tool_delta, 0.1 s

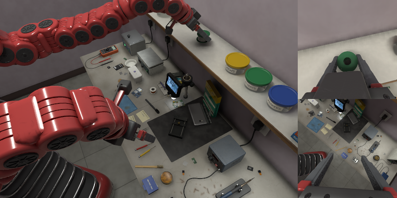R -73 486 293, 21 91 37, 89 -1 -46, 80. L 194 516 775, 62 75 21, 32 0 -95, 51. Camera 975, -6 76 64, 100 8 0

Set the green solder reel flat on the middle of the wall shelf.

R500500500500500500500 L496500505500500500490
